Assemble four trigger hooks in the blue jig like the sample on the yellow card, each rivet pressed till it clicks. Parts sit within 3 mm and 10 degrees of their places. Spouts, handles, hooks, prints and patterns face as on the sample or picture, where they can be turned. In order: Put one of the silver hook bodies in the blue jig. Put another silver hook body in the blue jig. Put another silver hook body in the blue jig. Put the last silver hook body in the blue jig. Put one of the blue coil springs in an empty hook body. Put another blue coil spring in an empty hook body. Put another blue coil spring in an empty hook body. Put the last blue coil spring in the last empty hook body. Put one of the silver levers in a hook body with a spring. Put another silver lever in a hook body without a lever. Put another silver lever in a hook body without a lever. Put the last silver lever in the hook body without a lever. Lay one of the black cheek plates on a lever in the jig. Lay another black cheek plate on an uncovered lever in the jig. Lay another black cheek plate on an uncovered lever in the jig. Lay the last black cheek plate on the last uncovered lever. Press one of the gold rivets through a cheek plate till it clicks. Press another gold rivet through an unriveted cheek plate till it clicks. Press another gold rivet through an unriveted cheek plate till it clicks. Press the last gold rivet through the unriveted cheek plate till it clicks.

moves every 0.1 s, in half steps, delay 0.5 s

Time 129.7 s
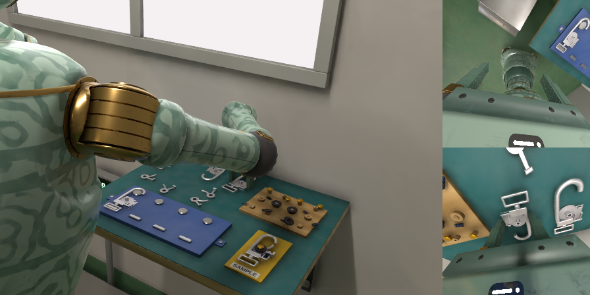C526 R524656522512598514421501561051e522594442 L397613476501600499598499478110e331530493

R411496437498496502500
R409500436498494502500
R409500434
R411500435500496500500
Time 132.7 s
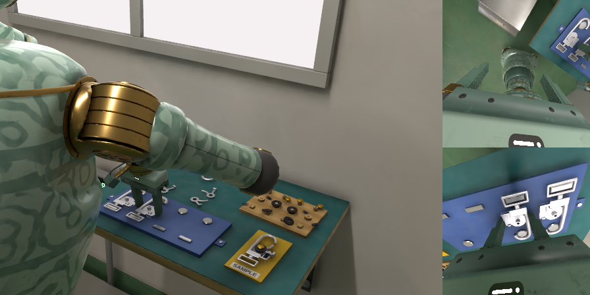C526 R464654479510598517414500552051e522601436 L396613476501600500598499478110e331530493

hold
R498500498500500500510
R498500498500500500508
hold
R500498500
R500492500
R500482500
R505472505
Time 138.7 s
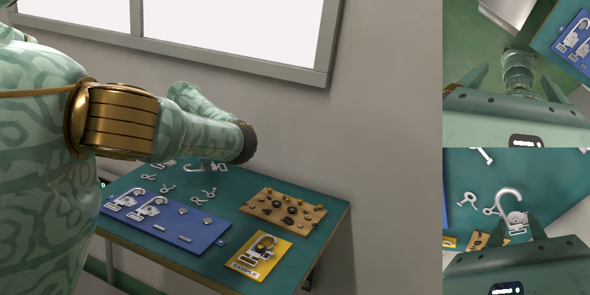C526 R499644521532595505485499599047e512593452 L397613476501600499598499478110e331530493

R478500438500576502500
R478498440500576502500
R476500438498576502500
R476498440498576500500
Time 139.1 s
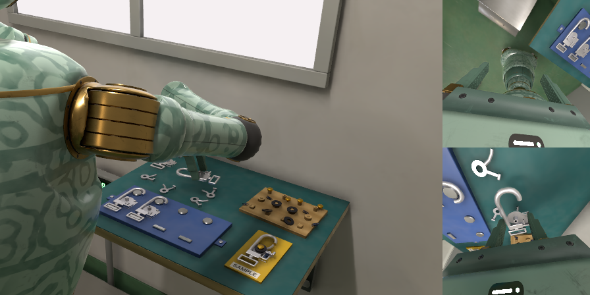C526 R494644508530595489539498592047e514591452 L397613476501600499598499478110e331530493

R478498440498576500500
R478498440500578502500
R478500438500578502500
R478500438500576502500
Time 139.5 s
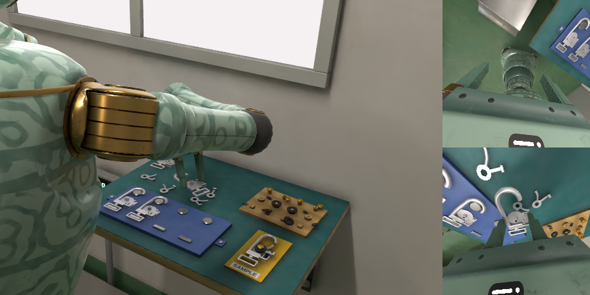C526 R490645496519595476581498559047e519586450 L397613476501600499598499478110e331530493

R477506442498572502500e533504448
R478512447498568502500
R484522458500552500500
R491528474500532500500
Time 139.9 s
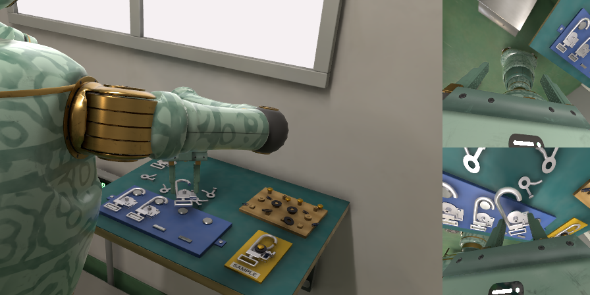C526 R485645483503595470600499507047e526582444 L397613476501600499598499478110e331530493

R495528487500516500500
R499520496
R500510500
R500502500
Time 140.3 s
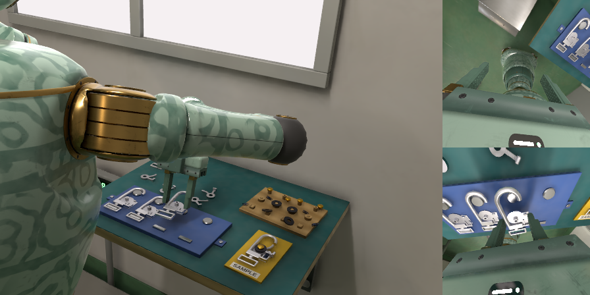C526 R481647472488595472591499458047e533582433 L397613476501600499598499478110e331530493

hold
hold
hold
hold
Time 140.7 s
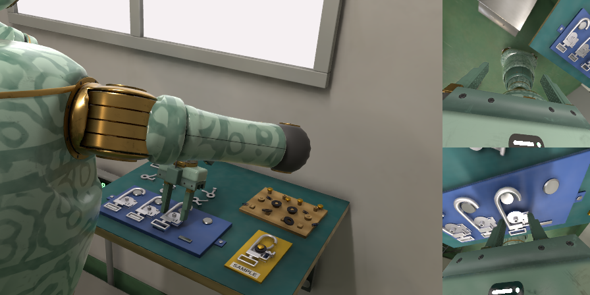C526 R480652469485595474586499449047e534585429 L397613476501600499598499478110e331530493

hold
R500488500514500491516
R502476500530500482500
R502478498537500479500
R502490498533498480500
R502498498521498486500
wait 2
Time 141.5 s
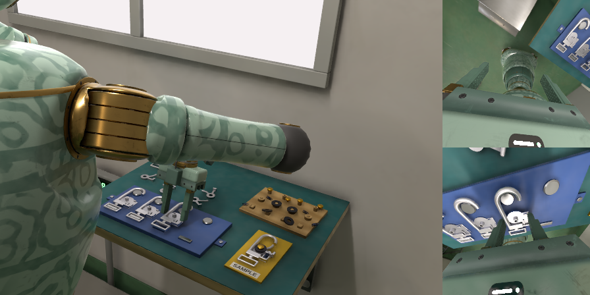C526 R480652469488597477586499449051e534584429 L397613476501600499598499478110e331530493

R500498500
hold
hold
hold
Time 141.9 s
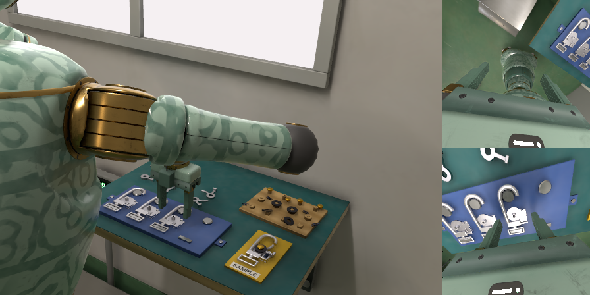C526 R481649469501600500586499449063e536583425 L397613476501600499598499478110e331530493

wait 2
R498492512
R496484532502500498500
R492484560505500497500
R487490583507498495500
R484494597509498496500
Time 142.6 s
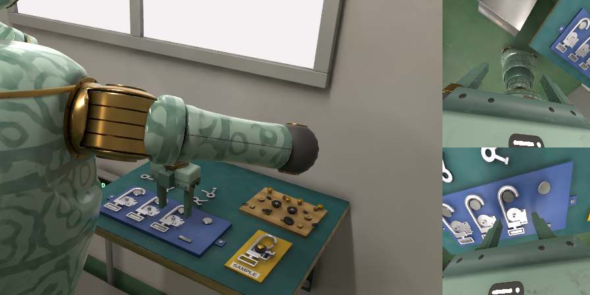C526 R481649470501600501586499449063e536583425 L397613476501600500598499478110e331530493

R485496601509498496500
R485498603511498494500
R485500605511498494500
R485500605511498494500
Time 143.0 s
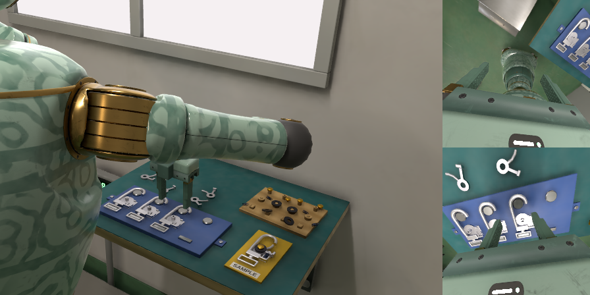C526 R480647476502600502586499449063e534582430 L397613476501600500598499478110e331530493

R485498605511498494500
R485498603511500496500
R485498603511498496500
R485498605511498494500
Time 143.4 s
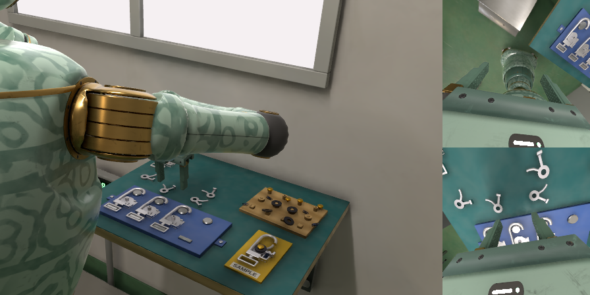C526 R476646500506599509587499451063e526584443 L397613476501600500598499478110e331530493

R485498603511498494500
R485504601511498494500
R487512593511498496500
R489522571509500496500
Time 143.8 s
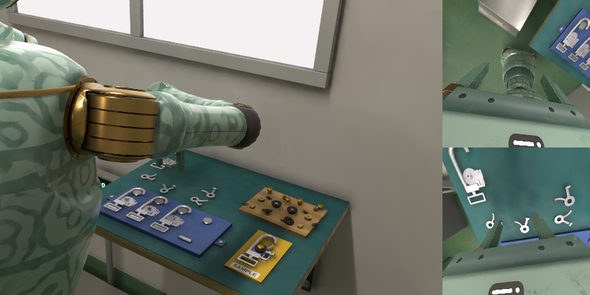C526 R473646522510598515587499451063e514585455 L397613476501600500598499478110e331530493

R495530546
R498528522
R501520506
R502510500
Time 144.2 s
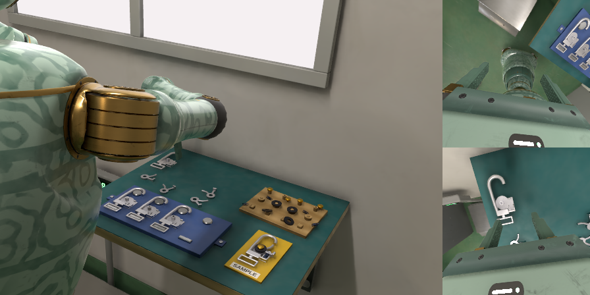C526 R470646544513597521588499453063e496586466 L397613476500600500598499478110e331530493

hold
R498500500502498500500
hold
hold
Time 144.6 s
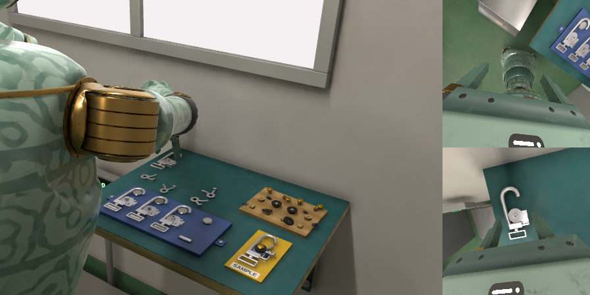C526 R469652552514596524588499453063e481586471 L396613476501600500598499478110e331530493

R502498498
hold
R500504500
R500516500
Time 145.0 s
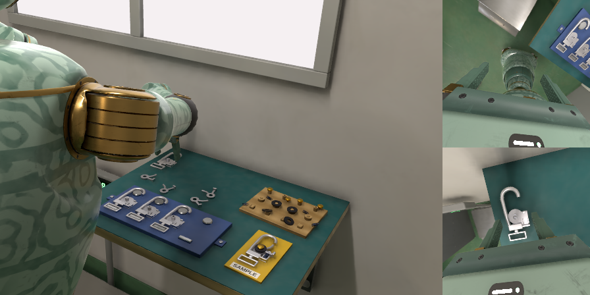C526 R468653552514596525588499453063e481587470 L396613476501600499598499478110e331530493

R500522500
R498518500
R498508498
R500502498
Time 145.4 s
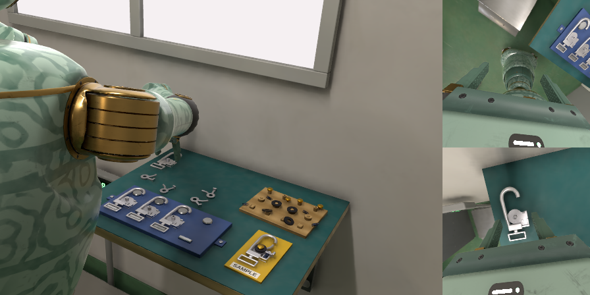C526 R469653552514596525588499453063e481587470 L397613476501600499598499478110e331530493

hold
hold
R500498500500500500481
hold
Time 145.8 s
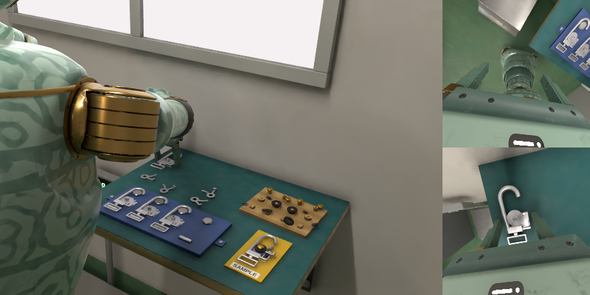C526 R469657553514596525589499453063e479588470 L396613476501600499598499478110e331530493

hold
hold
hold
R500498500500500500492
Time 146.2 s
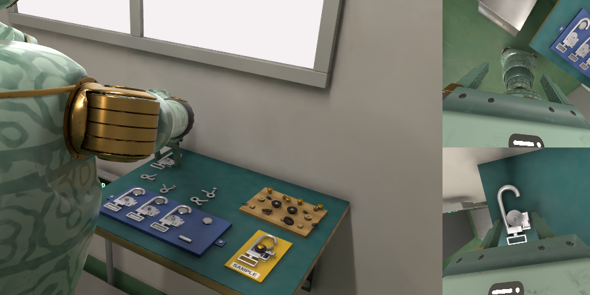C526 R469657552514596525588499453063e479589470 L397613476501600499598499478110e331530493

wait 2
R498484498
R499470496
R505454485
R508446469500502500500
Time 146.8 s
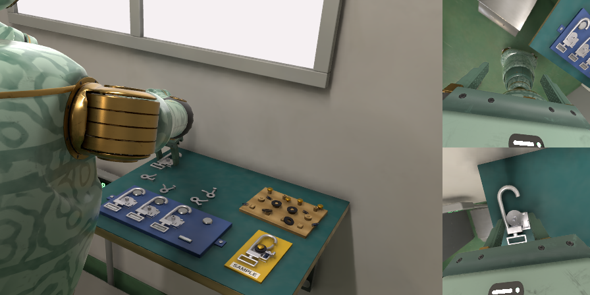C526 R469657553514596525588499453051e478589470 L397613476501600499598499478110e331530493

R518452440e594488470
R524468415e607494457
R529484400e605500446
R530496394498502500500
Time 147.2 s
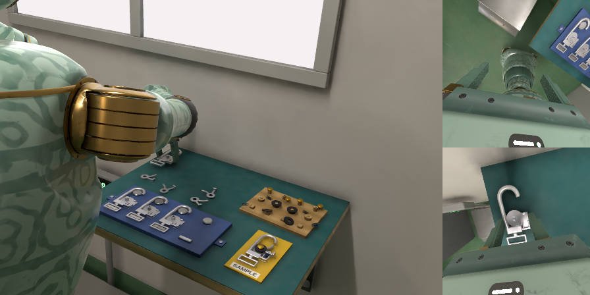C526 R469653552514596525588499453051e481588470 L397613476501600499598499478110e331530493

R530500394
R530502394
R530500396498502502500
R530500394
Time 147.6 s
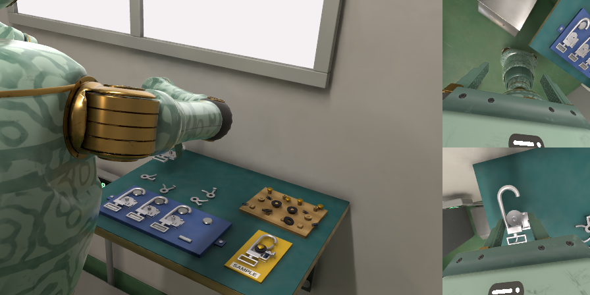C526 R473645539515595526588499453051e499586464 L397613476501600499598499478110e331530493

R530500394498502500500
R530502394
R528502393498502500500
R530500396
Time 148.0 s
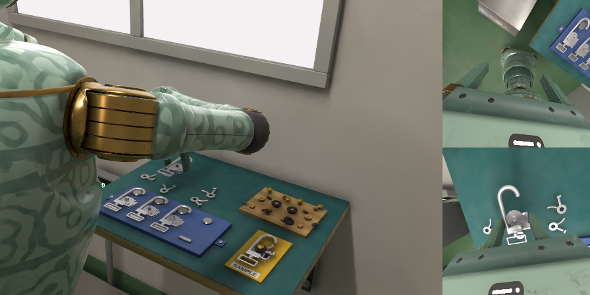C526 R479644517515595526588499452051e518586451 L397613476501600499598499478110e331530493

R530500396498502500500
R530502396
R527508397498502500500
R526514403
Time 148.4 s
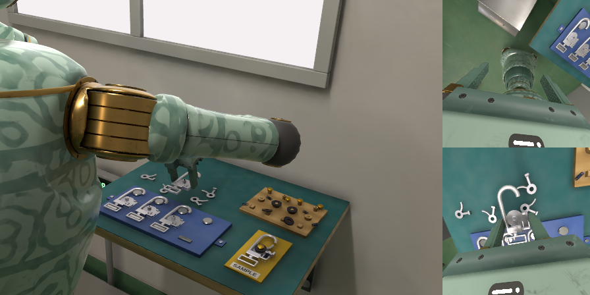C526 R485645495515596525587500451051e530585436 L397613476501600499598499478110e331530493

R521524427
R514530454
R504528478
R502520492
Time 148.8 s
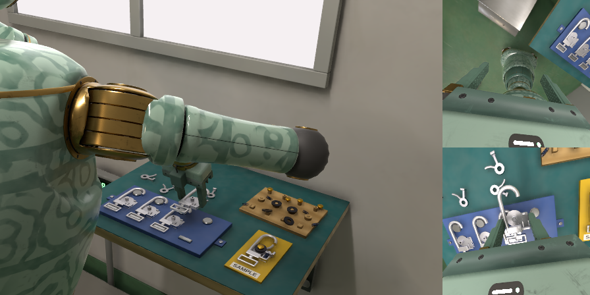C526 R492645473515596525587500450051e539581418 L397613476501600499598499478110e331530493

R500510498
hold
hold
hold
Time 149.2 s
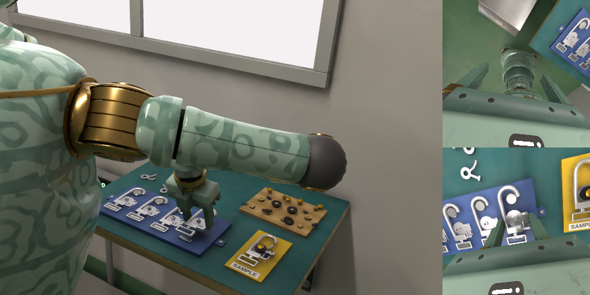C526 R495650460515596524586499449051e542579404 L397613476501600499598499478110e331530493

R500500500
R500502500
R500504500
R500506500
R500508500
R500508500
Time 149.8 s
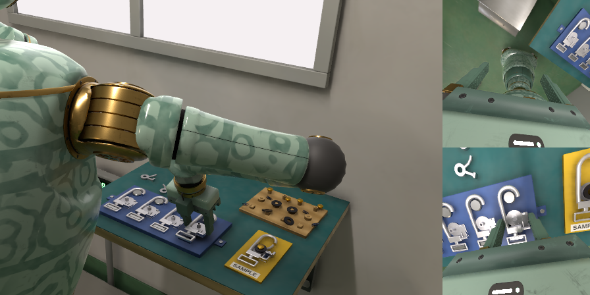C526 R496652459515596524586499449051e542580403 L397613476501600500598499478110e331530493

R498506500
hold
R500498500
hold
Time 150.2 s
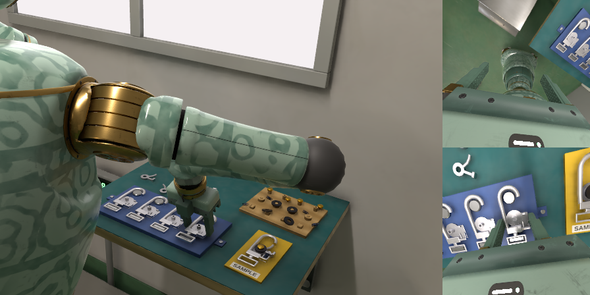C526 R496654460515596524586499449051e542580404 L397613476501600500598499478110e331530493

hold
hold
hold
hold
R498500498500500500510
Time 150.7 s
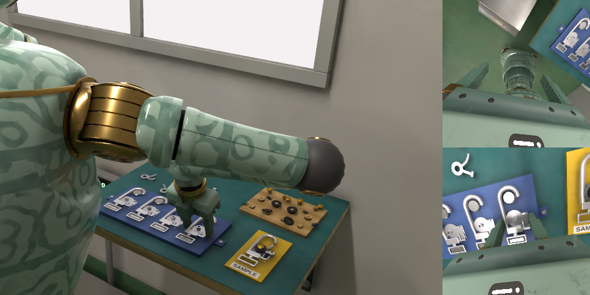C526 R496654460515596524586499449051e542580404 L397613476501600500598499478110e331530493

R498500498500500500508
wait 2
R500498500
R500488500
R500476500
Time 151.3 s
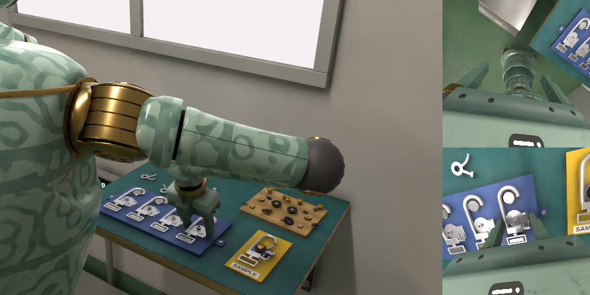C526 R496655460515596524586499449060e542580404 L397613476501600500598499478110e331530493

R503466505500490500500
R510464510498478502460
R520472521495458503460
R527482530491440502467
R531490537491428502500
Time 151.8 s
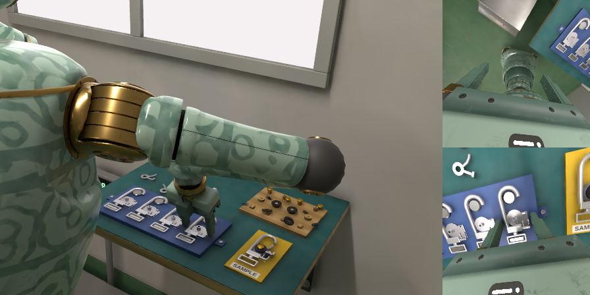C526 R496653460515596524586499450059e542580404 L397613476501600499598499478110e331530493

R535496538490422500500
R535498538490420500500
R535498540490420498500
R535498540491420496500
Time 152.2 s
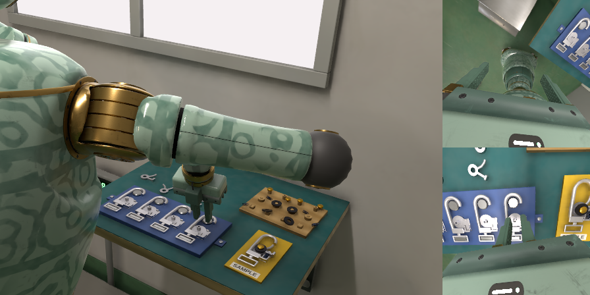C526 R498647463509597524595499470019e543576401 L397613476501600500598499478110e331530493

R533500537491420494500
R533500537493420493500
R535500538493420493500
R535498538494420491500e491506545
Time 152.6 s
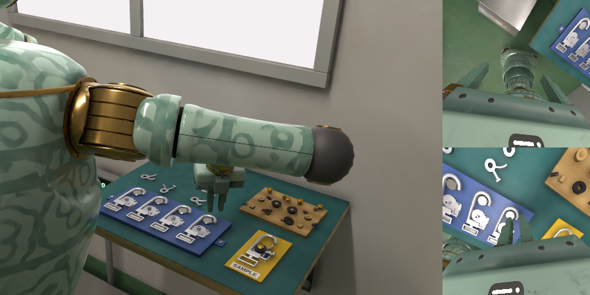C526 R506646471496598517597499526015e543573401 L397613476501600500598499478110e331530493

R535498538496422491500e491502545
R535500538498422489500e490506541
R532504535498426489500
R523506527500444492500
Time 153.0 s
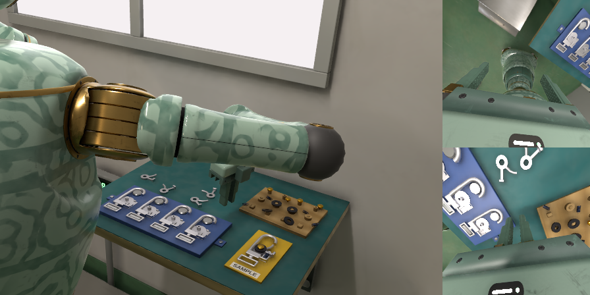C526 R513646479493600507566499575015e542576408 L397613476501600500598499478110e331530493

R515512517501464494500
R509514508501482496500
R502514502
R500510498
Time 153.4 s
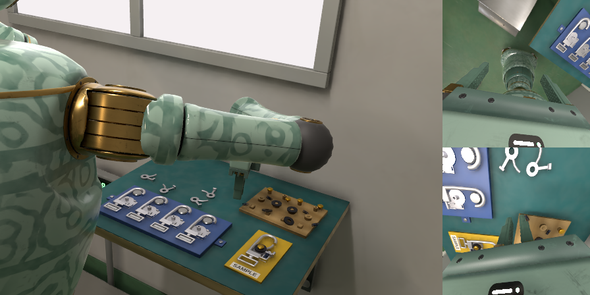C526 R520646487497600500515500599015e540577418 L397613476501600500598499478110e331530493

R500504498502500500500
hold
hold
hold
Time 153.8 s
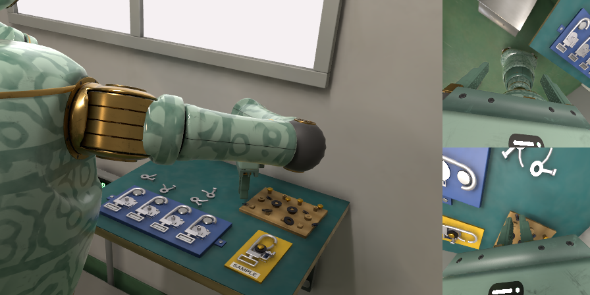C526 R523649491501600499492501600015e538580422 L397613476501600500598499478110e331530493

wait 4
R500514500
R500528500
R498528500
R498518500
R498508500
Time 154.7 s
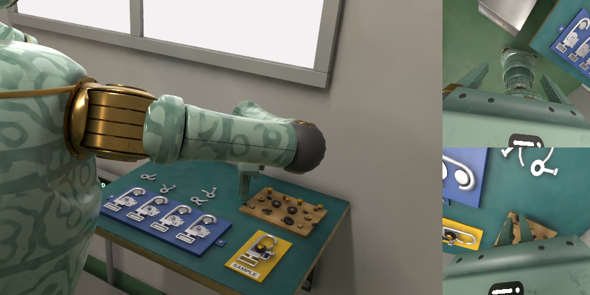C526 R523650491501600500492500600015e538580421 L397613476501600499598499478110e331530493

hold
hold
R500500498500500500492
hold
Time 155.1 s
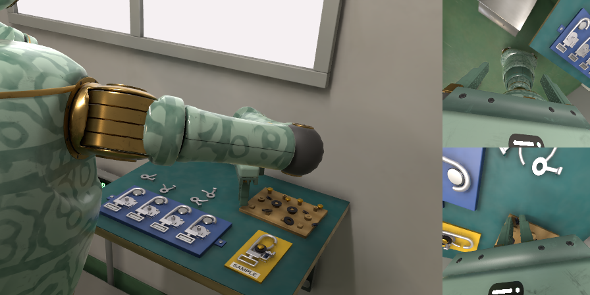C526 R523654491501600500492500600015e538582422 L397613476501600499598499478110e331530493

hold
R500498500
hold
hold
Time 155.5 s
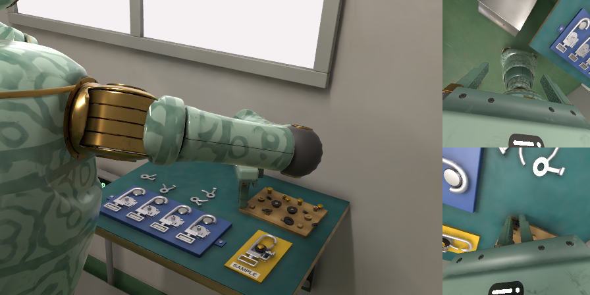C526 R523655491501600500492500600015e537582422 L397613476501600500598499478110e331530493

hold
R500486500
R498472500500502500500
R488460498500510500500
R472458496500522500500
R448466495500544500500
R427476495500562500500
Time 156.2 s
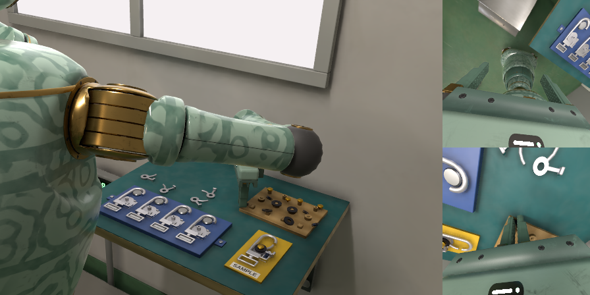C526 R523655491501600500492500600007e537582422 L397613476501600499598499478110e331530493

R415488495498574500500
R411496494500578500500
R412500492500580500500
R408500491500580502500
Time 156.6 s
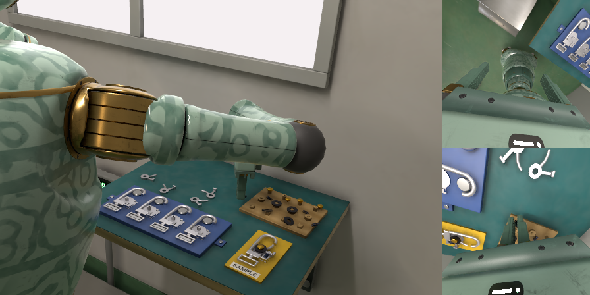C526 R521648491501600500500500600007e538580422 L397613476501600500598499478110e331530493

R409498494500580502500
R409498494500580502500
R409500494500580502500
R411498494500580500500
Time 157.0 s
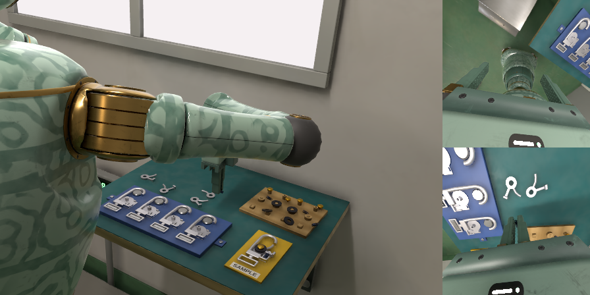C526 R504645490502600501548499588007e537579426 L396613476501600499598499478110e331530493

R411498494500580500500
R411500494500578500500
R412506492500576502500
R420510494502572502500
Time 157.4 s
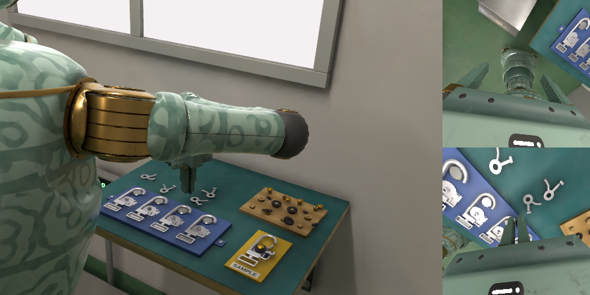C526 R485645488501600500588499547007e532579435 L397613476501600499598499478110e331530493

R440518494502556502500
R462526496500536500500
R482526498500518500500
R494520499
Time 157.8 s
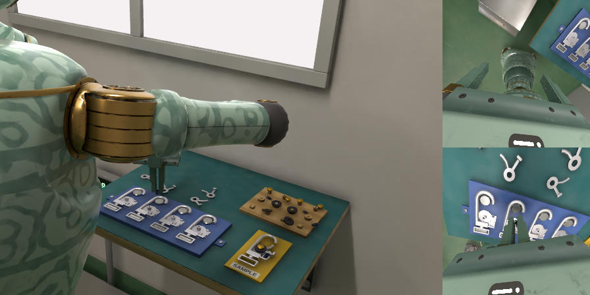C526 R466645487502600500600498491007e524579447 L397613476500600500598499478110e331530493

hold
R500502498
hold
hold
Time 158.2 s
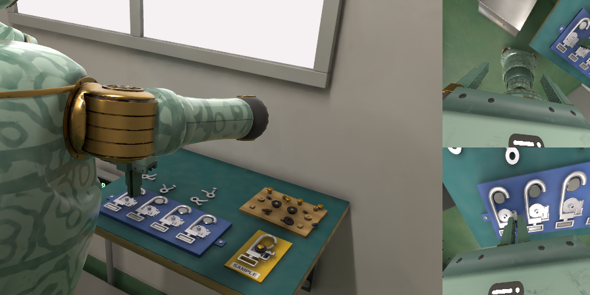C526 R453649486502600501588499452007e516581454 L396613476501600500598499478110e331530493

hold
R500500500
R498502500
R498504500500502500500
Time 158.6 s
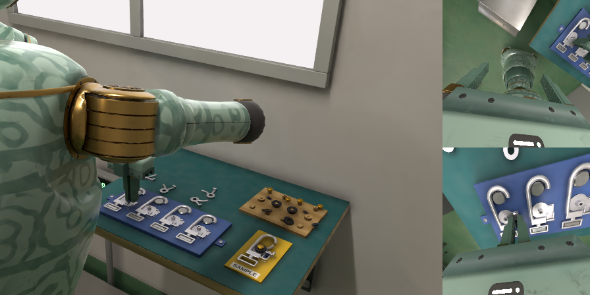C526 R452652486501600501587499450007e515582455 L397613476501600500598499478110e331530493

R500506500
R500506498
R500504498
R500502500
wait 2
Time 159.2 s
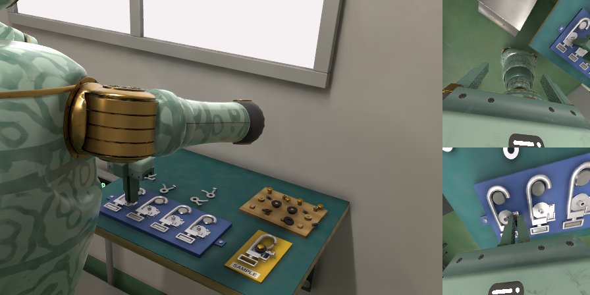C526 R452653486501600501586499449007e515583455 L396613476501600499598499478110e331530493

hold
R498498498500500500503
hold
R500492500
R500482500
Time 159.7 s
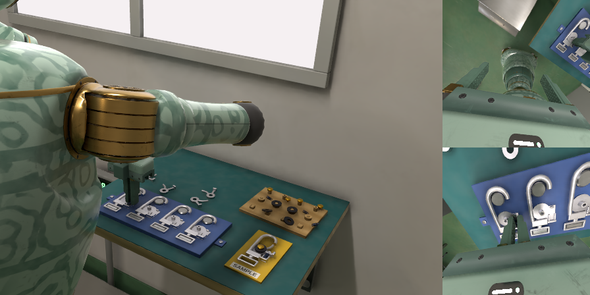C526 R452654486501600501586499449007e515584454 L397613476501600499598499478110e331530493

R506472499500496500500
R518468500500492500500
R540472504500484500505
R564480507500474500500
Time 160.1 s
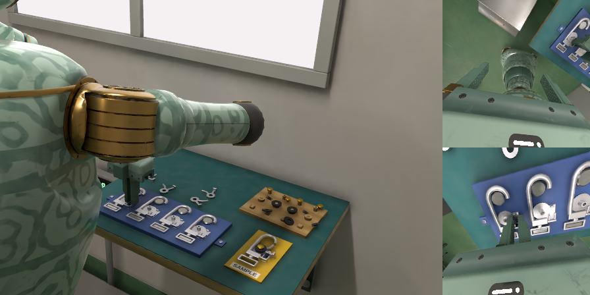C526 R452654486501600501586499449010e515583455 L397613476501600499598499478110e331530493

R582488511500468500500
R587494512500464500500
R590500510498464500500
R592500511498462500500
